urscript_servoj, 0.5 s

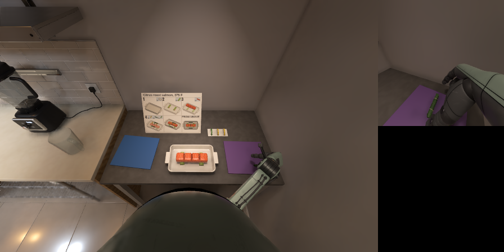R joints 51 10 98 5 -59 45, 520 -449 961, 58 7 -81, 10 -99 -1, 71, tips 20 -5 149, 20 117 150, 8 52 89, -14 48 80. Torso joints 748. Base. Head 0 50. Camera 107 0 1724, 64 0 -77, 0 -100 0
servoj([0.8908, 0.1665, 1.7162, 0.0791, -1.0249, 0.7874])
rq_move(98)
set_thumb([0.020, -0.005, 0.149])
set_index([0.020, 0.117, 0.150])
set_middle([0.008, 0.052, 0.089])
set_ring([-0.014, 0.048, 0.080])
set_torso([0.748])
set_base([0.000, 0.000, 0.0000])
set_head([0.0013, 0.8743])

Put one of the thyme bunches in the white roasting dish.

servoj([0.8868, 0.1683, 1.6226, 0.0349, -0.9237, 0.8369])
rq_move(97)
set_thumb([0.020, -0.006, 0.149])
set_index([0.020, 0.118, 0.150])
set_middle([0.008, 0.052, 0.090])
set_base([0.000, 0.000, -0.0002])
set_head([0.0036, 0.8738])
